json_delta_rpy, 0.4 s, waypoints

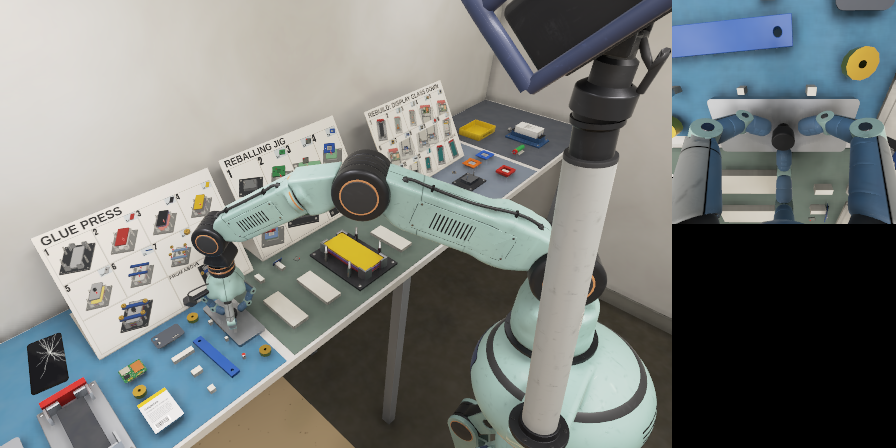R 577 295 15, 0 0 -100, 80 -60 0, 33, tips 0 -24 133, 22 13 133, -21 12 133. Base. Camera -95 710 839, 51 -62 -59, -78 -63 -1

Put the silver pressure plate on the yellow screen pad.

{"arm": {"position": {"x": 0.0, "y": 0.0, "z": 0.1}, "grip": 0.15, "thumb": {"thumb_x": 0.0, "thumb_y": 4.0, "thumb_z": 0.0}, "index": {"index_x": -6.0, "index_y": -3.6, "index_z": 0.0}, "middle": {"middle_x": 7.1, "middle_y": -4.2, "middle_z": 0.0}}, "base": {"forward": -0.1, "left": 0.1, "turn_left": 0.0}}
